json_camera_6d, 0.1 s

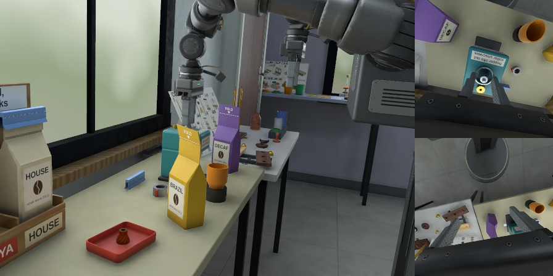R 257 -169 1144, -7 98 21, -31 18 -93, 110. L -56 -52 1097, -7 97 21, -29 18 -94, 34. Base. Camera 364, 7 -98 -21
{"right": {"position": [0.257, -0.169, 1.144], "rotation": [0.948, 0.128, -0.292, -0.312, 0.177, -0.934], "gripper": 0.110}, "left": {"position": [-0.056, -0.052, 1.097], "rotation": [0.953, 0.127, -0.274, -0.294, 0.183, -0.938], "gripper": 0.034}, "base": [0.000, 0.000, 0.000]}

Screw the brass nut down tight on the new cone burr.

{"right": {"position": [0.257, -0.169, 1.143], "rotation": [0.948, 0.130, -0.292, -0.312, 0.178, -0.934], "gripper": 0.110}, "left": {"position": [-0.058, -0.072, 1.095], "rotation": [0.953, 0.127, -0.274, -0.294, 0.183, -0.938], "gripper": 0.034}, "base": [0.000, 0.000, 0.000]}
